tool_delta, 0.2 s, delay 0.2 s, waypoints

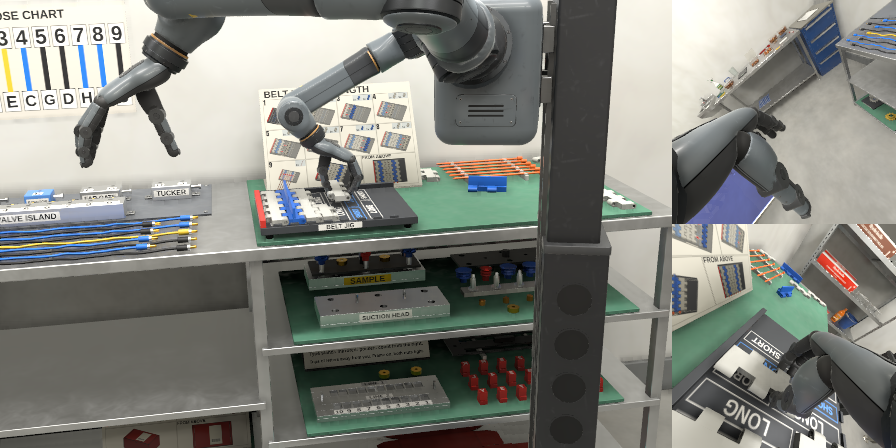R -10 525 1896, 1 100 1, 99 -1 13, 32, tips 17 23 123, 26 72 124, 6 72 124, -14 67 121. L -302 247 1127, 0 100 0, 98 0 21, 96, tips 17 13 122, 29 -106 123, 6 -107 125, -18 -107 121. Base. Camera 598, -1 31 95, 100 3 0

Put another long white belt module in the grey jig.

R500490509501500500486t502518496i499489498m500494498r500500500 L500501500 B500500500
